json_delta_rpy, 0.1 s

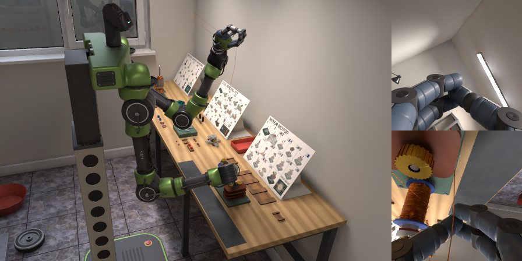R 475 -155 119, -7 70 -71, -96 -25 -15, 0, tips 0 -3 142, 12 4 146, -12 4 146. L 507 -173 818, 23 -87 44, -55 25 79, 0, tips 0 0 143, 12 -2 145, -12 -2 145. Base. Camera -110 -1357 1074, 31 83 -47, 94 -34 3

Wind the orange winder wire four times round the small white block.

{"right": {"rotation": {"roll": -0.2, "pitch": 0.0, "yaw": 0.0}}}
